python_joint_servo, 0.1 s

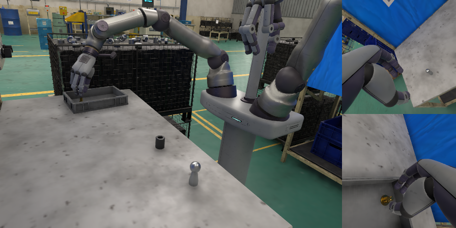R joints 1 53 53 7 43 -65, 716 -262 72, 16 -13 -98, 64 77 0, 31, tips 17 28 137, 25 76 138, 6 75 138, -11 31 88. L joints -5 1 95 -34 51 9, 470 388 344, 0 15 -99, -100 1 0, 46, tips 16 -20 137, 25 -83 138, 6 -82 138, -11 -31 88. Camera 939 746 405, -51 -76 -39, -84 53 6
right.servo_j([0.025, 0.932, 0.918, 0.116, 0.752, -1.129])
right.gripper.move(0.031)
right.move_thumb(0.017, 0.028, 0.137)
right.move_index(0.025, 0.076, 0.138)
right.move_middle(0.006, 0.075, 0.138)
right.move_ring(-0.011, 0.031, 0.088)
left.servo_j([-0.094, 0.012, 1.661, -0.590, 0.882, 0.154])
left.gripper.move(0.046)
left.move_thumb(0.016, -0.020, 0.137)
left.move_index(0.025, -0.083, 0.138)
left.move_middle(0.006, -0.082, 0.138)
left.move_ring(-0.011, -0.031, 0.088)

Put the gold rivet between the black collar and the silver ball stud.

right.servo_j([0.043, 0.965, 0.915, 0.134, 0.722, -1.161])
right.gripper.move(0.027)
right.move_thumb(0.017, 0.031, 0.136)
right.move_index(0.025, 0.074, 0.138)
right.move_middle(0.005, 0.074, 0.137)
right.move_ring(-0.011, 0.030, 0.087)
